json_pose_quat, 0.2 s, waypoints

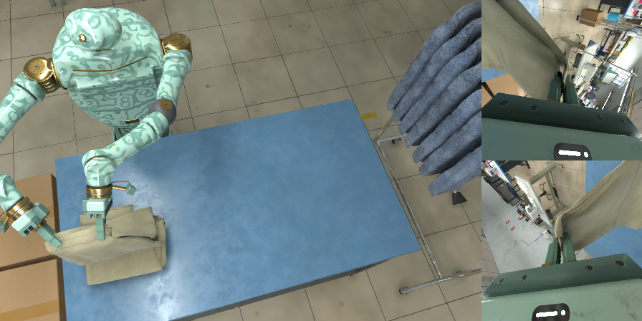R 690 -238 398, 71 49 -51, -60 4 -80, 6. L 704 -115 402, 75 -23 -63, 62 -8 78, 6. Base. Camera 1048 144 1497, -39 16 -91, 28 96 6
{"right": {"position": [0.690, -0.238, 0.398], "rotation": [0.475, -0.678, 0.542, -0.146], "gripper": 0.006}, "left": {"position": [0.704, -0.115, 0.402], "rotation": [0.360, 0.696, 0.573, 0.240], "gripper": 0.006}, "base": [0.000, 0.000, 0.000]}

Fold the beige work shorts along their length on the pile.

{"right": {"position": [0.696, -0.238, 0.378], "rotation": [0.476, -0.684, 0.533, -0.146]}, "left": {"position": [0.708, -0.115, 0.382], "rotation": [0.365, 0.688, 0.579, 0.242]}}
